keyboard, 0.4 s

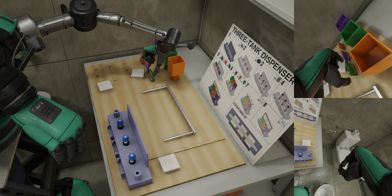R -142 408 292, 0 100 1, 95 1 -31, 0, tips 15 37 123, 18 48 125, 7 44 68, -10 41 61, -22 40 55. L 26 658 905, -25 97 -7, 30 0 -95, 37, tips 15 -11 125, 15 -82 126, 6 -43 74, -10 -40 66, -21 -39 59. Base. Camera 729, 0 68 73, 100 0 0

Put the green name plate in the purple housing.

L> f17
